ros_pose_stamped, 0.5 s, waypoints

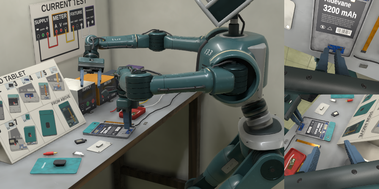R 607 -124 153, -8 72 -69, 96 24 14, 60. L 430 38 36, 0 0 -100, -20 -98 0, 15. Base. Camera 195 1616 704, 10 -94 -32, -99 -10 -3
right_pose: {position: {x: 0.6075, y: -0.1237, z: 0.1528}, orientation: {x: -0.546, y: -0.741, z: -0.288, w: 0.266}}
right_gripper: {position: 0.0601}
left_pose: {position: {x: 0.4296, y: 0.0383, z: 0.0365}, orientation: {x: -0.995, y: 0.101, z: 0.001, w: 0.001}}
left_gripper: {position: 0.0152}
base: {forward: 0.0000, left: 0.0000, turn_left: 0.000}

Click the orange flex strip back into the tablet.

right_pose: {position: {x: 0.6074, y: -0.1237, z: 0.1530}, orientation: {x: -0.546, y: -0.741, z: -0.288, w: 0.266}}
left_pose: {position: {x: 0.4415, y: -0.0465, z: 0.0469}, orientation: {x: -0.995, y: 0.102, z: 0.000, w: 0.001}}
left_gripper: {position: 0.0217}
